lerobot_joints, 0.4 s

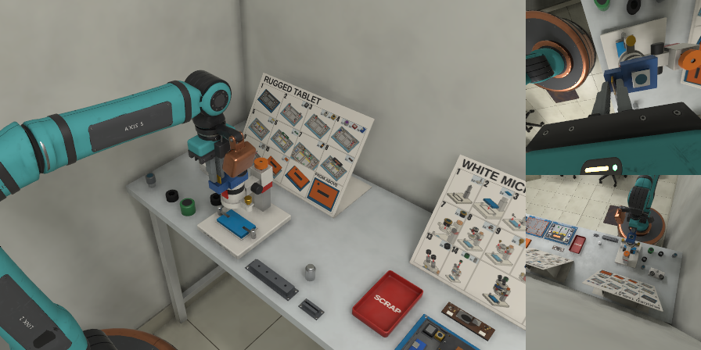R joints -3 -16 112 0 84 87, 498 30 228, 0 0 -100, 99 11 0, 12. Base. Camera 28 -745 934, 49 61 -62, 77 -64 -3
{"j1.pos": -3.2, "j2.pos": -16.0, "j3.pos": 111.7, "j4.pos": 0.4, "j5.pos": 83.8, "j6.pos": 87.0, "grip.pos": 11, "forward.pos": 0.0, "left.pos": 0.0, "turn_left.pos": 0.0}

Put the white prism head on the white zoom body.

{"j1.pos": -3.2, "j2.pos": -16.0, "j3.pos": 110.5, "j4.pos": 0.4, "j5.pos": 84.9, "j6.pos": 87.0, "grip.pos": 11, "forward.pos": 0.0, "left.pos": 0.1, "turn_left.pos": 0.0}
